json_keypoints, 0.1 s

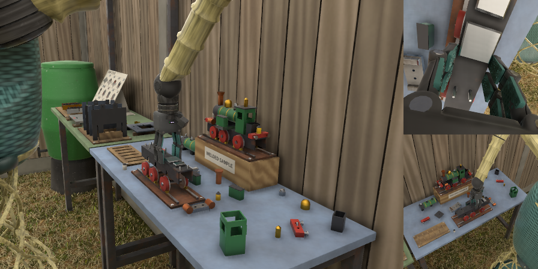R 572 -74 117, 0 0 -100, -96 28 0, 50. Base. Camera -166 -903 484, 71 65 -26, 68 -73 2
{"arm": {"points": [572.6, -74.3, 236.6, 605.8, -83.8, 116.5, 538.9, -64.0, 116.7]}, "base": [0.0, 0.0, 0.000]}

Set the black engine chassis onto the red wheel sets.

{"arm": {"points": [571.5, -74.1, 235.3, 599.9, -81.4, 115.3, 543.3, -64.7, 115.4]}}
